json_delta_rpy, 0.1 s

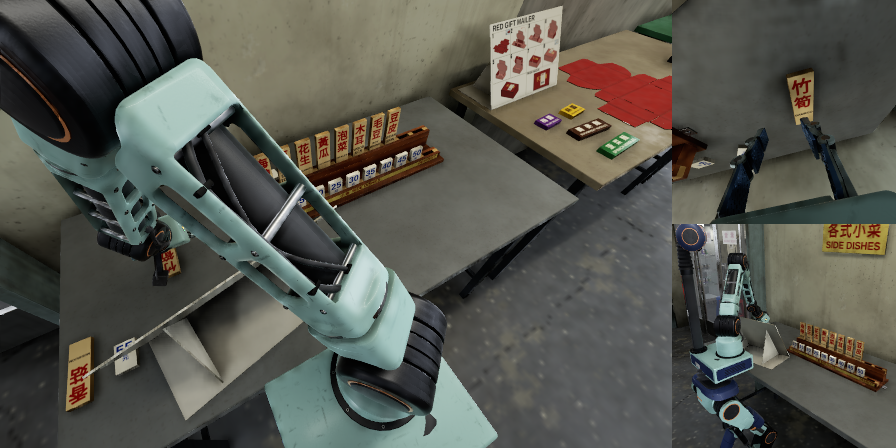R 526 256 875, 60 2 -80, -1 100 1, 59. Base. Camera -15 99 1460, 53 -29 -80, -48 -88 0

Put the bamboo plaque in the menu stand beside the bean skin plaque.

{"arm": {"position": {"x": 4.5, "y": 11.2, "z": -7.3}, "rotation": {"roll": -0.2, "pitch": -0.8, "yaw": -0.2}}}
